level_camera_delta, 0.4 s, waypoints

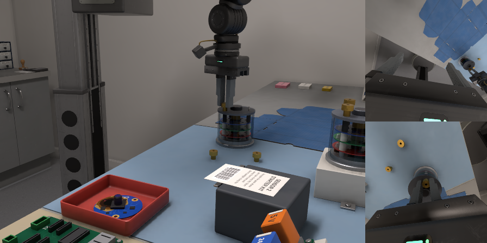R 112 193 920, 0 100 -1, -69 1 73, 18. L 353 -119 1330, 0 100 0, -18 0 -98, 110. Base. Camera 1130, 0 26 97, 100 -1 0

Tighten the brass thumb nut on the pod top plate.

R501502500500501501510 L502501499500500500500 B500500501
